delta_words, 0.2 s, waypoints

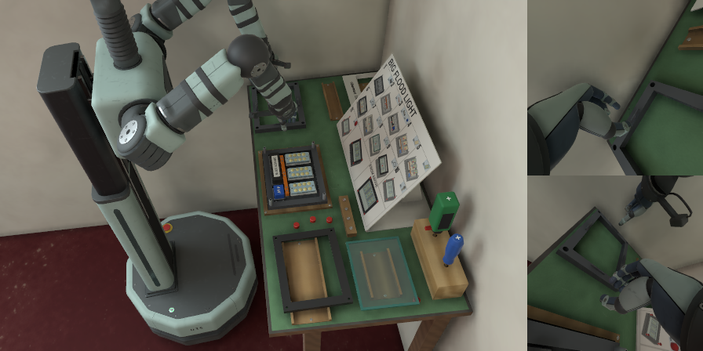R -11 1024 1050, 3 100 0, 19 0 98, 24, tips 13 23 103, 17 59 104, 3 60 104, -10 60 102. L -46 1023 1291, 0 100 0, -19 0 -98, 16, tips 13 -19 104, 13 -59 105, 5 -36 62, -8 -34 55. Base. Camera 1869, -6 77 64, 100 8 0

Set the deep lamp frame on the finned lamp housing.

R left 13 down 9 away 35 ccw 12 tipleft 1 close 7t501509498i500495499m500497500r500500500 L right 1 down 10 away 5 ccw 11 close 6t500493499i500507499m501500500r500500499 B500500500
